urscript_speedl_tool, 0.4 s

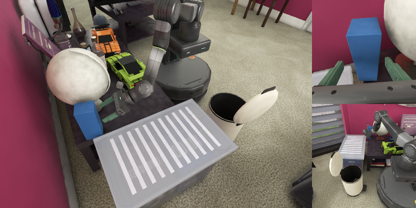R -236 634 534, -86 42 -28, -31 0 95, 90. Camera 1137, 1 73 68, 100 -2 0

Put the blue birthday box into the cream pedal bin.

speedl(in_tool([-0.002, 0.008, 0.089, -0.07, 0.00, 0.03]), a=5)
rq_move(46)
